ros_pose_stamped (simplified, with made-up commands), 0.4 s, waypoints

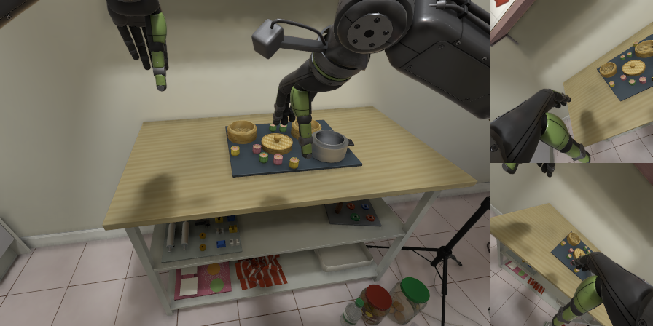R 441 -203 302, -1 0 -100, 100 0 -1, 96, tips 15 -12 123, 21 106 124, 4 104 125, -13 106 122, -28 104 102. L 565 5 389, 0 0 -100, -100 0 0, 96, tips 15 12 123, 21 -106 124, 4 -106 125, -13 -107 122, -28 -104 102. Base. Camera 106 -25 517, 77 -21 -61, -26 -96 0
right_pose: {position: {x: 0.4409, y: -0.2027, z: 0.3019}, orientation: {x: -0.708, y: -0.706, z: 0.004, w: 0.003}}
right_gripper: {position: 0.0960}
right_thumb: {thumb_x: 0.0150, thumb_y: -0.0120, thumb_z: 0.1231}
right_index: {index_x: 0.0207, index_y: 0.1057, index_z: 0.1242}
right_middle: {middle_x: 0.0040, middle_y: 0.1038, middle_z: 0.1254}
right_ring: {ring_x: -0.0125, ring_y: 0.1059, ring_z: 0.1218}
right_little: {little_x: -0.0281, little_y: 0.1044, little_z: 0.1022}
left_pose: {position: {x: 0.5651, y: 0.0048, z: 0.3887}, orientation: {x: -0.707, y: 0.707, z: 0.001, w: 0.000}}
left_gripper: {position: 0.0960}
left_thumb: {thumb_x: 0.0150, thumb_y: 0.0120, thumb_z: 0.1231}
left_index: {index_x: 0.0211, index_y: -0.1056, index_z: 0.1242}
left_middle: {middle_x: 0.0039, middle_y: -0.1062, middle_z: 0.1253}
left_ring: {ring_x: -0.0126, ring_y: -0.1069, ring_z: 0.1215}
left_little: {little_x: -0.0282, little_y: -0.1044, little_z: 0.1022}
base: {forward: 0.0000, left: 0.0000, turn_left: 0.000}

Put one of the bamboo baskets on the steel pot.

right_pose: {position: {x: 0.4410, y: -0.2026, z: 0.3018}, orientation: {x: -0.708, y: -0.706, z: 0.004, w: 0.003}}
right_gripper: {position: 0.0712}
right_index: {index_x: 0.0157, index_y: 0.1057, index_z: 0.1242}
right_middle: {middle_x: 0.0063, middle_y: 0.0435, middle_z: 0.0746}
right_ring: {ring_x: -0.0104, ring_y: 0.0402, ring_z: 0.0665}
right_little: {little_x: -0.0209, little_y: 0.0383, little_z: 0.0627}
left_pose: {position: {x: 0.5652, y: 0.0046, z: 0.3887}, orientation: {x: -0.707, y: 0.707, z: 0.000, w: 0.000}}
